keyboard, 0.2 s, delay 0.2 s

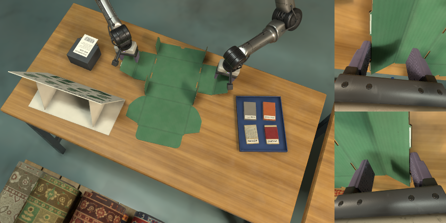R -200 1391 880, 11 99 -2, -96 11 24, 66. L 251 1390 770, -11 99 3, -96 -11 24, 66. Base. Camera 1449, -1 92 39, 100 1 0

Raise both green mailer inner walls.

R> a3 f15 w1 x1 L> d3 f15 s1 x1
